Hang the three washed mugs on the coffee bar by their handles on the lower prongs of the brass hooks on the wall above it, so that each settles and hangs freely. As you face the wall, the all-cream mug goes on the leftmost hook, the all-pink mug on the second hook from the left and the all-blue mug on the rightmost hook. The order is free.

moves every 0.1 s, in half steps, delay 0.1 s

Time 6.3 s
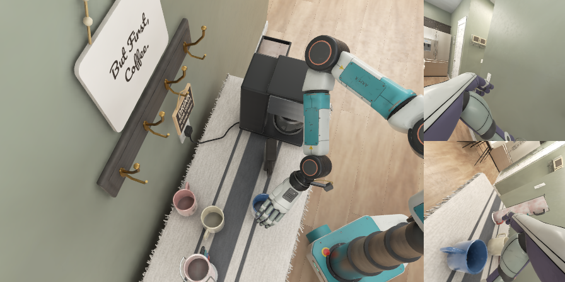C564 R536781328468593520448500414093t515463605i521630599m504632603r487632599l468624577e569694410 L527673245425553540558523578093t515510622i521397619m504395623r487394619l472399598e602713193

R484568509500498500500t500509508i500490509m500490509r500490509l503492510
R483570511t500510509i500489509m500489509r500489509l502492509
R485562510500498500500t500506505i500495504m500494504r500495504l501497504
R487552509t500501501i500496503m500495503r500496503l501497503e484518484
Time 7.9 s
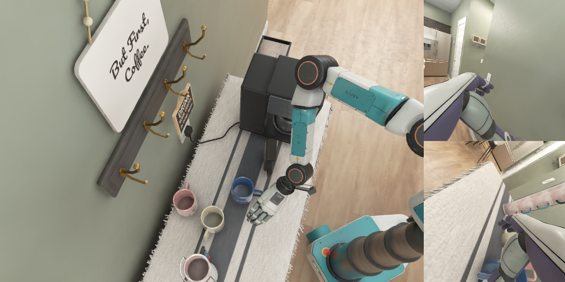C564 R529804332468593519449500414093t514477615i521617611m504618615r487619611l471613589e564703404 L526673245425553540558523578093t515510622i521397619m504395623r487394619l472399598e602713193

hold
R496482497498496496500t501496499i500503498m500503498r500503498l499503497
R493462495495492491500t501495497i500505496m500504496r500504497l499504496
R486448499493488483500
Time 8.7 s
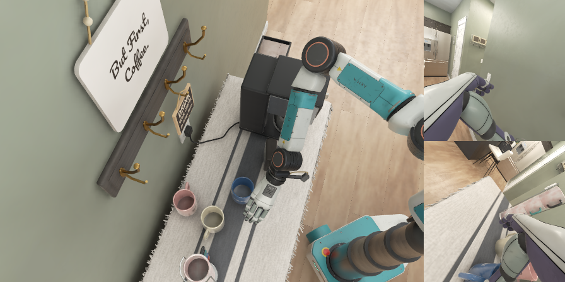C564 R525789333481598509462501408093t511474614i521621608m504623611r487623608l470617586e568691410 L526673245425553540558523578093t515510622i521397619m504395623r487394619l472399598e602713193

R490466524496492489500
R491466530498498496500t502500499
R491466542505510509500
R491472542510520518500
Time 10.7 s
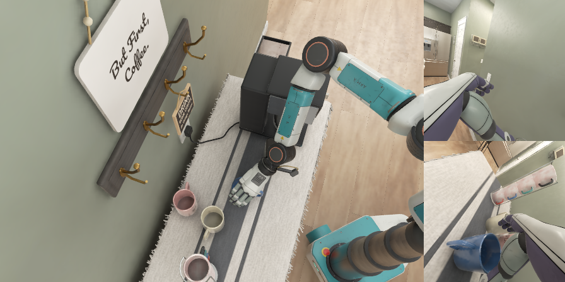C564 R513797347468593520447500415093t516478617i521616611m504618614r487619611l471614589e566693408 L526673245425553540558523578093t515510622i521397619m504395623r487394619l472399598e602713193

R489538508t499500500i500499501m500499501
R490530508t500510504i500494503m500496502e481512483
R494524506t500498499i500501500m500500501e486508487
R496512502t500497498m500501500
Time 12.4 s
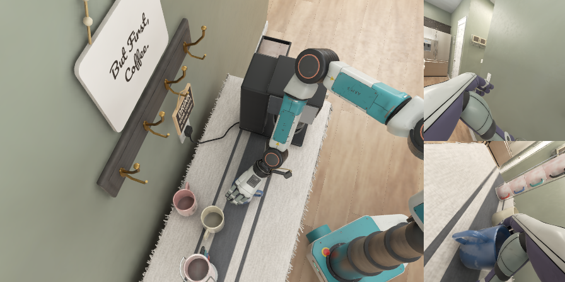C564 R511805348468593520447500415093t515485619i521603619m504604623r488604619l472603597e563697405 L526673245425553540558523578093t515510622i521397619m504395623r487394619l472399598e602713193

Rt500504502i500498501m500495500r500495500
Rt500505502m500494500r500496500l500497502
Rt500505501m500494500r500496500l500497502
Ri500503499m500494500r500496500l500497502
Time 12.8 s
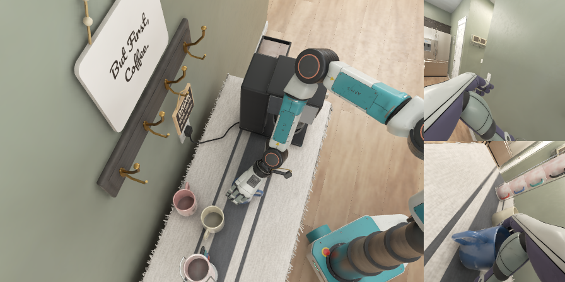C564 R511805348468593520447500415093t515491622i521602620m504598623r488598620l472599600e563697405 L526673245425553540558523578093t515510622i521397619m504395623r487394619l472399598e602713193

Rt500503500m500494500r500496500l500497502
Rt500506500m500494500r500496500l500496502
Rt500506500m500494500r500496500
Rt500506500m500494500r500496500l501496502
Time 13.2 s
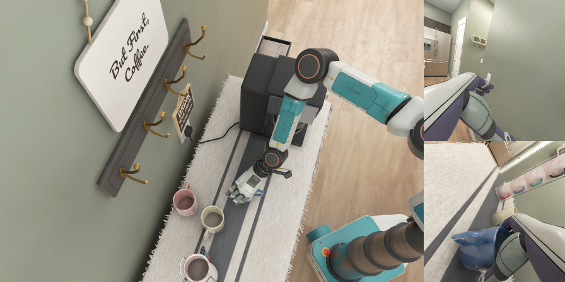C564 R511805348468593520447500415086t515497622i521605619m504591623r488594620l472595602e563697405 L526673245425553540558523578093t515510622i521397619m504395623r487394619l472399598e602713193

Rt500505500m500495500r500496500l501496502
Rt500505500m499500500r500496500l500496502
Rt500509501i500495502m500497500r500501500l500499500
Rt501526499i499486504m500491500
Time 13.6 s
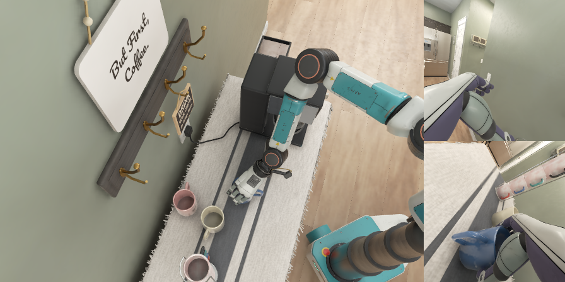C564 R511805349468593520447500415082t515500622i521604619m504590623r488589620l472591604e563697405 L526673245425553540558523578093t515510622i521397619m504395623r487394619l472399598e602713193

Rt502542494i499477505m501485499
Rt503546491i499479503m500483498
Rt504548489i499481502m500481497r500499500l500499500
Rt504549488i499485502m500480497r500497500l500498501
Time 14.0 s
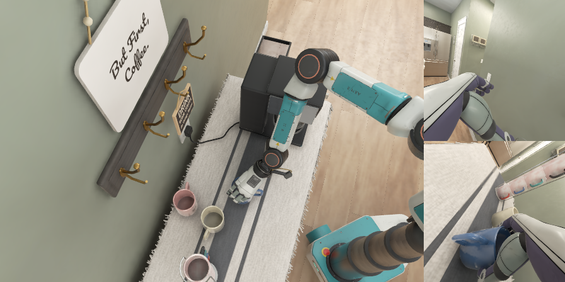C564 R511805348468593520447500415074t515503622i521594621m504590623r488592620l472591603e563697405 L527673245425553540558523578093t515510622i521397619m504395623r487394619l472399598e602713193

Rt504547489
R500494500m501478497
R501486502
R500474500
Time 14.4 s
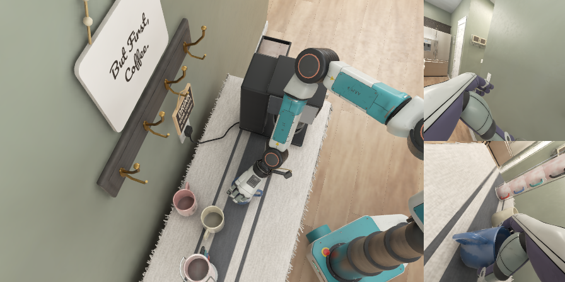C564 R510804349468593521446500416074t516503623i521595622m503589623r488589620l472590604e563696405 L526673245425553540558523578093t515510622i521397619m504395623r487394619l472399598e602713193

R503462501
R501448497t501548487
R500440496
R499438498
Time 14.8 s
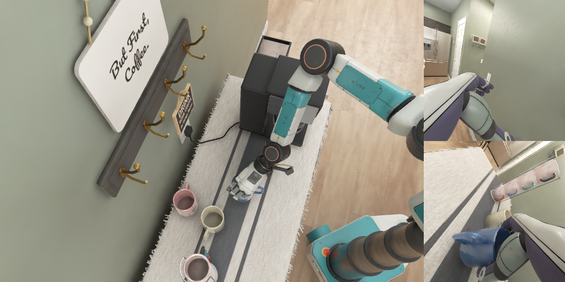C564 R511794348468593520447500415074t516503623i521595622m503589623r488589620l472589604e567691409 L526673245425553540558523578093t515510622i521397619m504395623r487394619l472399598e602713193

R502442499
R502452499
R502464499
R501478502
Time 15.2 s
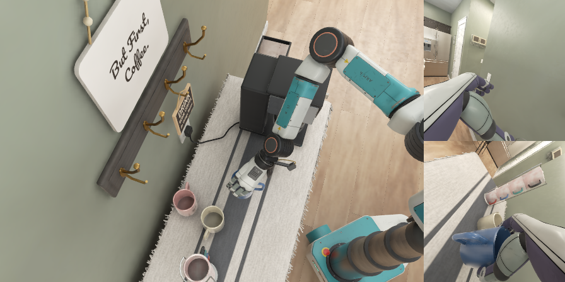C564 R511784348468593520447500415074t516503623i521595622m503589623r488589620l472589604e573688413 L526673245425553540558523578093t515510622i521397619m504395623r487394619l472399598e602713193

L501498502
hold
Rt500547488i500486502 L500500500
hold
hold
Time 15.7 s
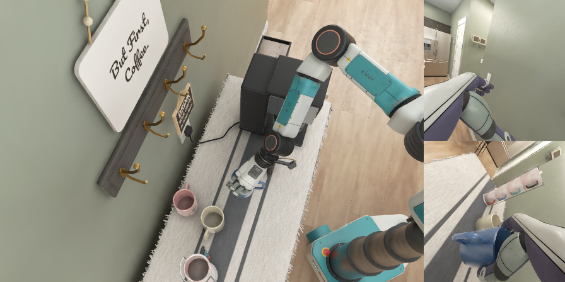C564 R511783348468593520447500415074t515503623i521595622m503589623r488589620l472589604e573687414 L526673245425553540558523578093t515510622i521397619m504395623r487394619l472399598e602713193

hold
R502500499
hold
hold
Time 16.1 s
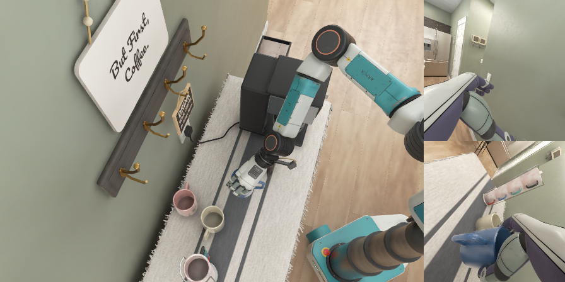C564 R511783348468593520447500415074t514503623i522595622m504590623r488589620l472589604e573687414 L526673245425553540558523578093t515510622i521397619m504395623r487394619l472399598e602713193

R503496501 L504498500
hold
R501486502499504498500
R496466502497512495500 L497500499
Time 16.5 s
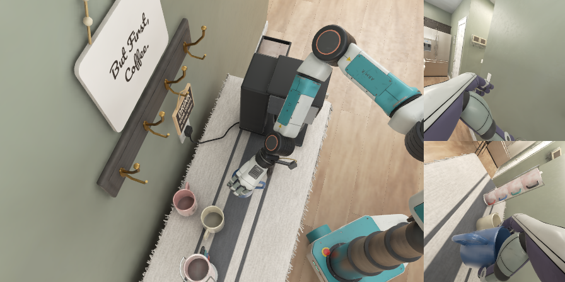C564 R511783349468593520446500416074t514503623i522595622m504590623r488589620l472589604e574687414 L527673245425553540558524578093t515510622i521397619m504395623r487394619l472399598e602713193

R496444509493522492500 L498500501
R499430519490532490500t503547488i498487502
R501420527489538488500
R500412534488544486500
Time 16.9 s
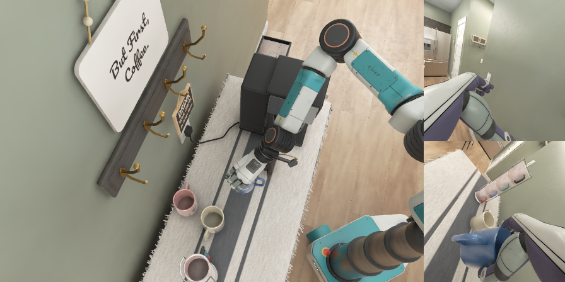C564 R511770352479596520431500428074t514503623i521595621m504590623r488589620l472589604e582685418 L526673245425553540558523578093t515510622i521397619m504395623r487394619l472399598e602713193

R500412541487546484500
R503414546486546483500
R504416550486548483500
R504420553487548484500
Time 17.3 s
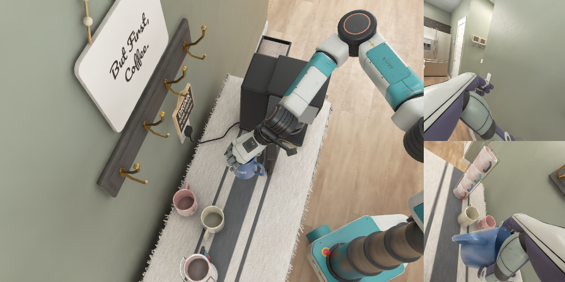C564 R512751361497599514410504457074t514503623i521596621m503589623r488589620l472589604e593684422 L526673245425553540558523578093t515510622i521397619m504395623r487394619l472399598e602713193

R503424555485548485500
R504426557483548486500e528510505
R505428559483548486500
R505430559485548485500
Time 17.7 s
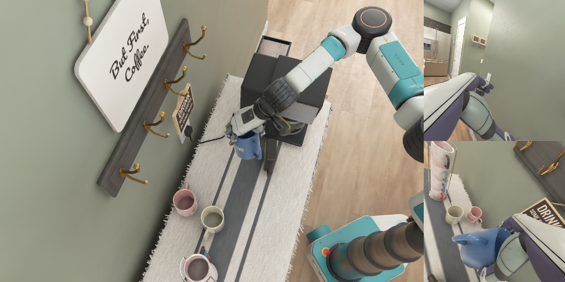C564 R513735373511599500401511491074t514503623i521596621m503589623r488589620l472589604e600685424 L526673245425553540558523578093t515510622i521397619m504395623r487394619l472399598e602713193

R505434559484546484500
R505436559482546485500
R504440562481546485500
R502444563481546485500i499487502m502479498
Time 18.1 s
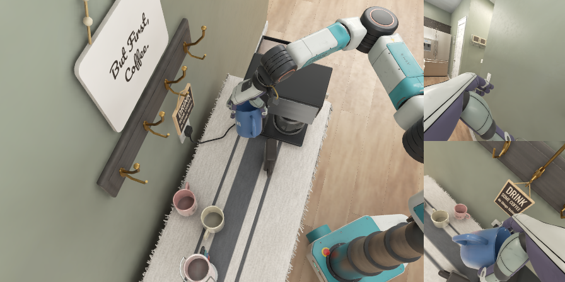C564 R515720386520596481406524524074t514503623i521596621m503589623r488589620l472589604e602685424 L526673245425553540558523578093t515510622i521397619m504395623r487394619l472399598e602713193

R501448561482546485500
R499452560482546485500e487500498
R497456561480546484500e482502496
R496460564480544484500
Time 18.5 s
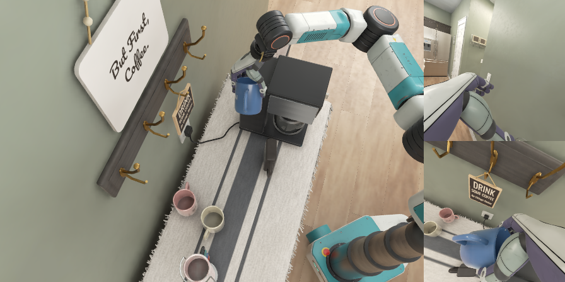C564 R515709399520589459424540551074t514503623i521596621m504590623r488589620l472589604e599685424 L526673245425553540558523578093t515510622i521397619m504395623r487394619l472399598e602713193

R489468563481544483500
R484476563481544483500
R479484557482540485500
R473494551483536486500
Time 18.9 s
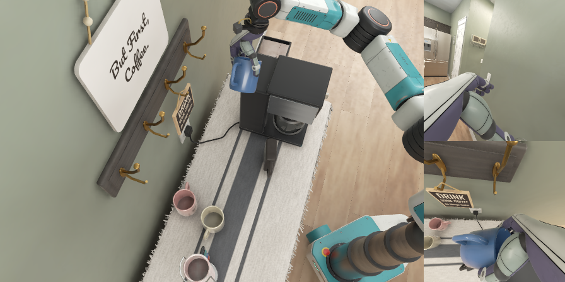C564 R511702412514579440451558565074t514504623i521596621m504590623r488589620l472589604e593682422 L526673245425553540558523578093t515510622i521397619m504395623r487394619l472399598e602713193

R471502543487530489500
R470508532491524491500t504547488i499488502
R479508520494516494500
R491502509
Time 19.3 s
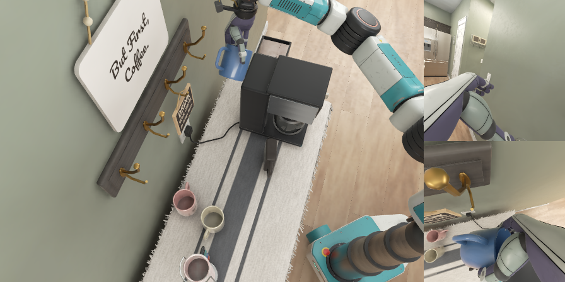C564 R505703421506571430470568567074t514504623i521596621m504590623r488589620l472589604e585681420 L526673245425553540558523578093t515510622i521397619m504395623r487394619l472399598e602713193

hold
hold
hold
R485502506500498500500
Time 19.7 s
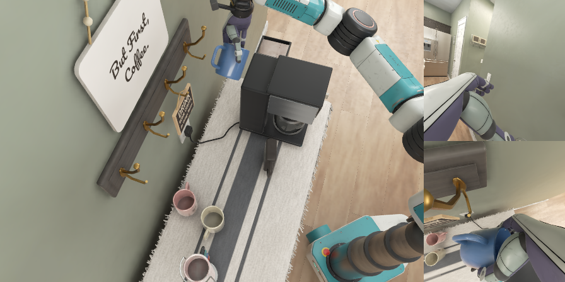C564 R504703421506571430472568567074t515504623i521596621m504590623r488589620l472589604e584680419 L526673245425553540558523578093t515510622i521397619m504395623r487394619l472399598e602713193

R471506514499498498500
R467510518501498497500
R471510518
R476510515
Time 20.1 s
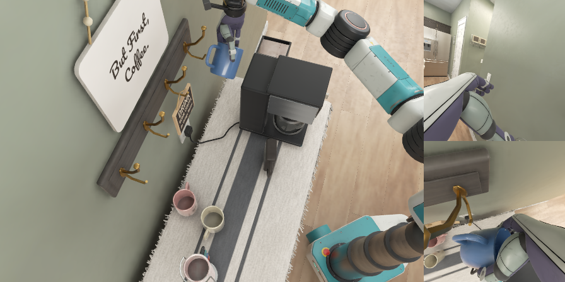C564 R498706424508571430472569567074t515504623i521596621m504590623r488589620l472589604e575679415 L526673245425553540558523578093t515510622i521397619m504395623r487394619l472399598e602713193

R481512515500500500500 L504498500
R484514509
R482516501
R483518498
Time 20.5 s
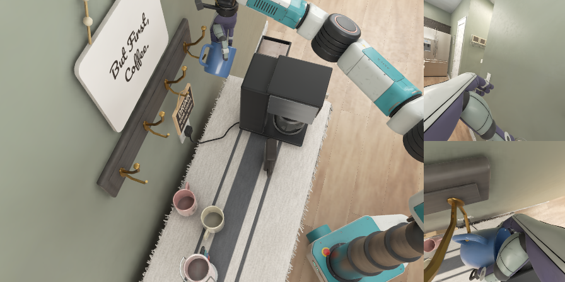C564 R494709427508571430472569567074t515504623i521596621m504590623r488589620l472589604e570678412 L526673245425553540558523578093t515510622i521397619m504395623r487394619l472399598e602713193

R488518500
R491514500500498504500
R493510499500496509500
R494508501501496513500
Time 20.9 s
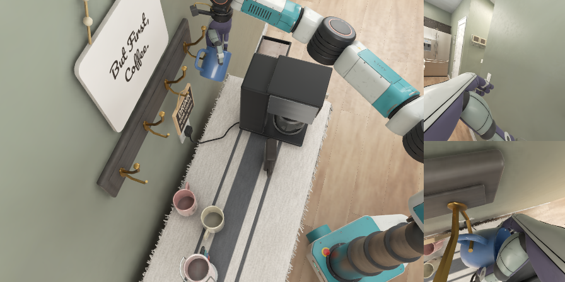C564 R490713427508572431470568567074t515504623i521596621m504590623r488589620l472589604e569679411 L526673245425553540558523578093t515510622i521397619m504395623r487394619l472399598e602713193

R495508503501494518500
R493508504500492521500
R492508502500492521500
R489506501500492521500
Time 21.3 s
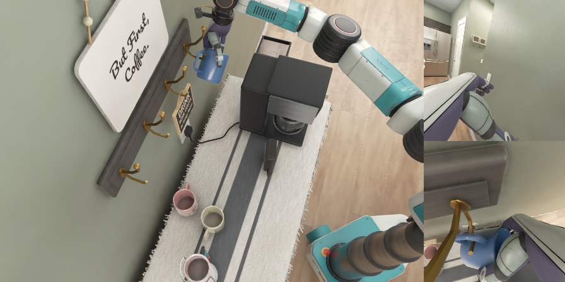C564 R488716427502573431457563565074t515504623i521596621m504590623r488589620l472589604e575680415 L526673245425553540558523578093t515510622i521397619m504395623r487394619l472399598e602713193

R492506502502492520500
R492506502502492520500
R491508500500494521500
R489508501500494521500
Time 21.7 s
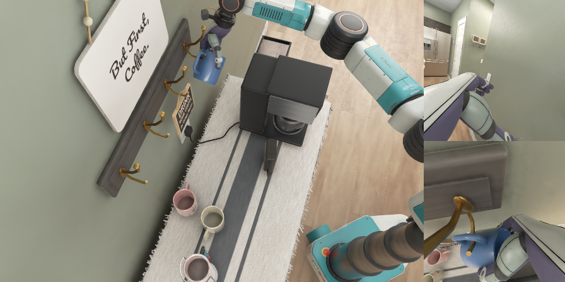C564 R485718427495573432444555562074t515504623i521596621m504590623r488589620l472589604e580681417 L526673245425553540558523578093t515510622i521397619m504395623r487394619l472399598e602713193

R492504502502492520500
R495502503501494515500
R495502498500496512500
R497502499499498507500
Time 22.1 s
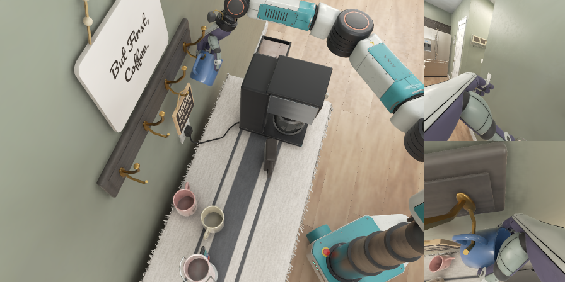C564 R483720427489573432434546560074t515504623i521596621m504590623r488589620l472589604e583681419 L527673245425553540558523578093t515510622i521397619m504395623r487394619l472399598e602713193

R502498504 L502498499
hold
hold
R501496497
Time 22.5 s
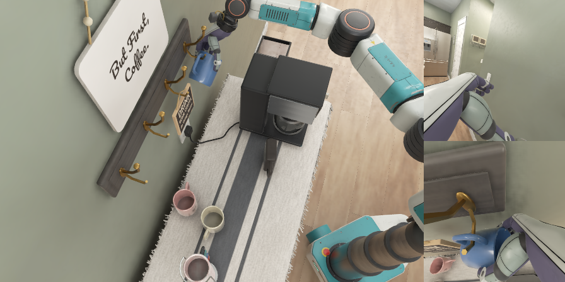C564 R483720428488572432433545559074t515504623i521596621m504590623r488589620l472589604e583681419 L526673245425553540558523578093t515510622i521397619m504395623r487394619l472399598e602713193

R501496497
R502498499t501525497i500495501m500489499
Rt500499500i500499500m501500500
Ri500501500m500501500r500501500l500501500
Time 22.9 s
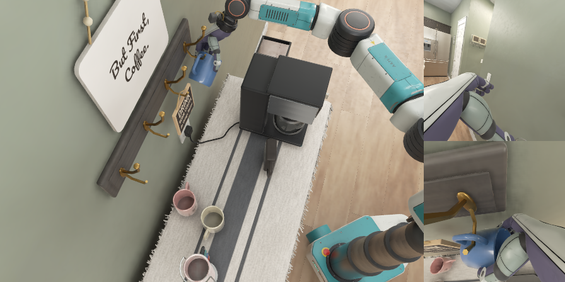C564 R483720428488572432433545559076t515503623i521596621m504590623r488589620l472589604e583681419 L526673245425553540558523578093t515510622i521397619m504395623r487394619l472399598e602713193

hold
Rt500501500i500501500m500501500r500502500l500502499
Rt500501500i500501500m500501500r500502500
Rt500496499i500505498m500505500r500505500l500504498
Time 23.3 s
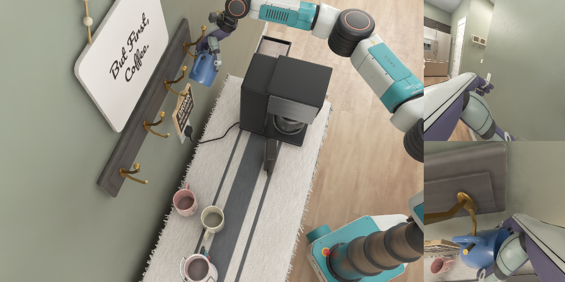C564 R483720428488572432433545559079t515501623i521597621m504592623r488591620l472591604e583681419 L526673245425553540558523578093t515510622i521397619m504395623r487394619l472399598e602713193

Rt500491499i500509497m500509500r500509500l500507497
Rt500489499i500511496m500511500r500511500l500508496
Rt500490499i500510495m500511499r500510500
Rt500494499i500506496m500508498r500506499l500505497
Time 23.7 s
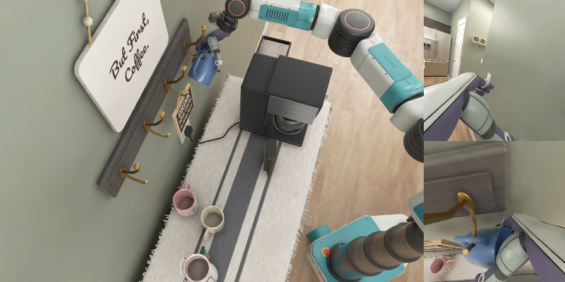C564 R483720428488572432433545559093t515490622i521608617m504603623r488602620l472599600e583681419 L526673245425553540558523578093t515510622i521397619m504395623r487394619l472399598e602713193

Ri500502498r500505498l500505497
R502496504i500499499m500501499
R503488510i500498501r500503499
R503480519i500498501
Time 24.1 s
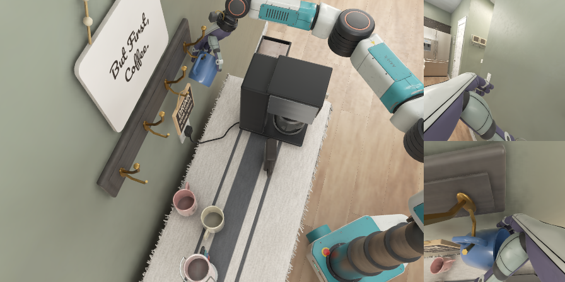C564 R483719429488572432433545559093t515488621i521610615m504607622r488607618l472603597e583681419 L526673245425553540558523578093t515510622i521397619m504395623r487394619l472399598e602713193

R504472525i500497502
R506466531t500501500
R508460536i500497502
R509456541
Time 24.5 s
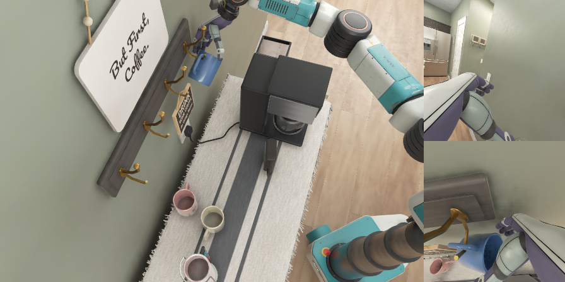C564 R485712436488572432433545559093t515488621i521607617m504607622r488608618l472604597e580680417 L527673245425553540558523578093t515510622i521397619m504395623r487394619l472399598e602713193

R503456539
R502460533
R505468527
R505478518
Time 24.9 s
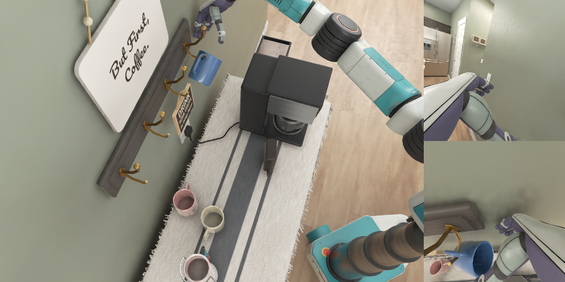C564 R485703444488572432433545559093t515488621i521605618m504607622r488608618l472604597e570677412 L526673245425553540558523578093t515510622i521397619m504395623r487394619l472399598e602713193

R502490508
R502498504 L501500502
hold
hold
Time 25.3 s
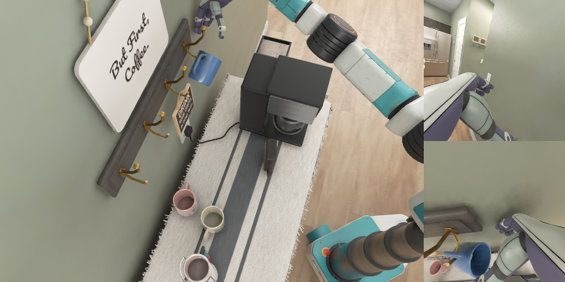C564 R486702445488572432433545559093t515488621i521605618m504607622r488608618l472604597e568675410 L526673245425553540558523578093t515510622i521397619m504395623r487394619l472399598e602713193

R518490499504494498500t500496498i500504498m500504498r500503498l500503498
R539484497506488499500t499493496i500507495m500507496r500507496l500505496
R556486485506482499500t499490495i500510493m500510494r500509494l500509493
R568492470507478496500t501488495i500511492m500511492
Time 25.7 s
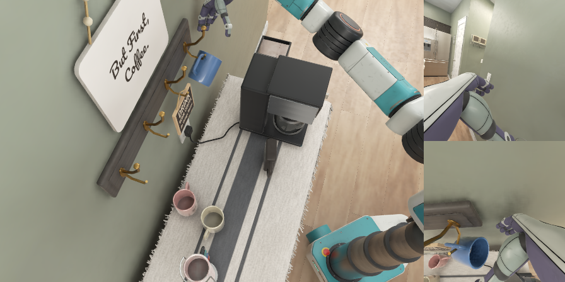C564 R493700443495575434429543555093t514482618i521612614m504613618r488614615l472609593e577678416 L526673245425553540558523578093t515510622i521397619m504395623r487394619l472399598e602713193

R574500453506474494500t500490494i500509493m500510493r500509493l499509492e588528541
R578508439506472494500t501493496i500506496r500507495l499505495e589532533
R577514433505472497500t500497497m500503498l499504496e584530525 Le499500503
R576518431505470497500
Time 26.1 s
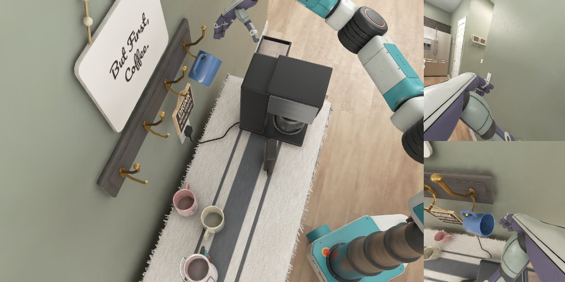C564 R511702431510579439420543542093t512474614i521621608m504623611r487622608l471616586e597684424 L526673245425553540558523578093t515510622i521397619m504395623r487394619l472399598e601713193

R571524429505468497500
R566528425504468500500
R561532423505466502500
R558536423505464502500e548522501
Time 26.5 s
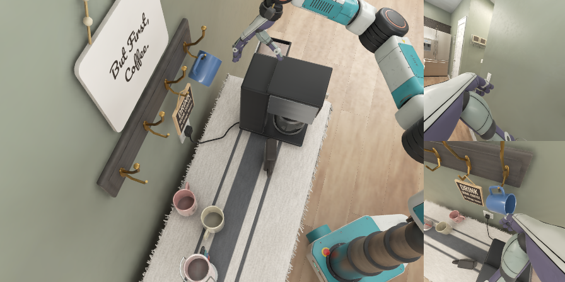C564 R526708415524582448412541524093t512476615i521621608m504623611r487623608l470617585e612688426 L527673245425553540558523578093t515510622i521397619m504395623r487394619l472399598e602713193

R547542420505464504500e540526499
R537548418506462506500e533520498
R528554418507462508500e521518497
R520560419506462511500e517518498
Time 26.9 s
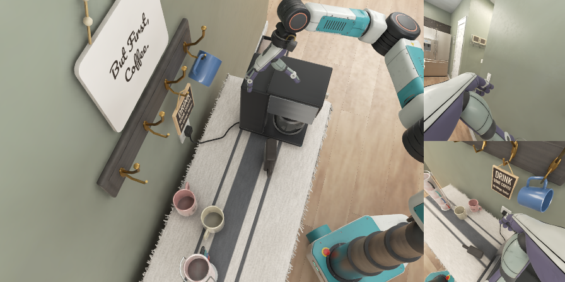C564 R535719397534585461407537500093t512476615i521621608m504623611r487623608l470617585e620693425 L526673245425553540558523578093t515510622i521397619m504395623r487394619l472399598e602713194

R504564420508462514500e499510498
R492568422509464516500e488506500
R480570426509466516500e472504499
R469568430510468518500e459500500 L502498499
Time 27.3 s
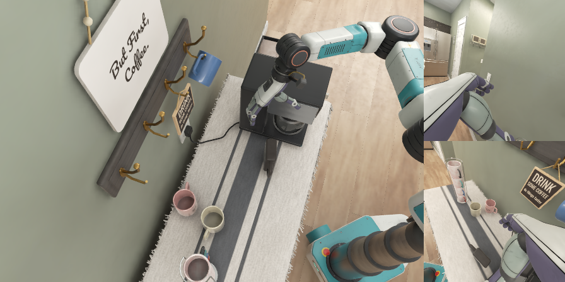C564 R534735380534591476407528475093t512476615i521621608m504623611r487623608l470617585e617695425 L526673245425553540558523578093t515510622i521397619m504395623r487394619l472399598e602713194

R458566436511472519500e447492499
R451566440512474521500e439488497
R443564442514476522500e431486494
R438560445514478522500
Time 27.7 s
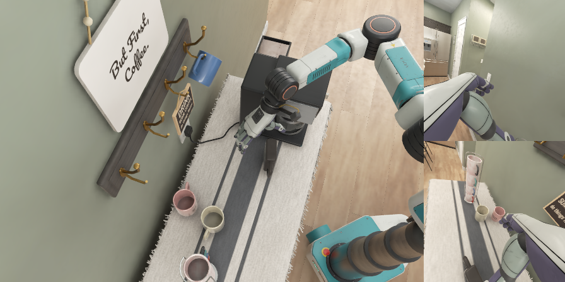C564 R523750367523597491411517458093t512476615i521621608m504623611r487623608l470617585e603692424 L527673245425553540558523578093t515510622i521397619m504395623r487394619l472399598e602713193

R434556445514480522500 L500500500
R432554446515482524500
R428550448517484523500
R426548447518486524500
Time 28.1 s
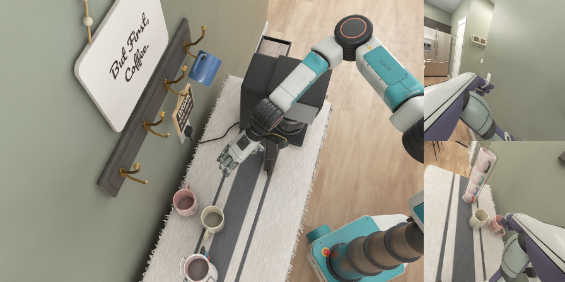C564 R508762355508600506416509446093t512476615i521621608m504623611r487623608l470617585e582686418 L526673245425553540558523578093t515510622i521397619m504395623r487394619l472399598e602713193

R425544445520488523500
R424540444520490523500
R422536440521490525500e412506430
R422534440523490526500
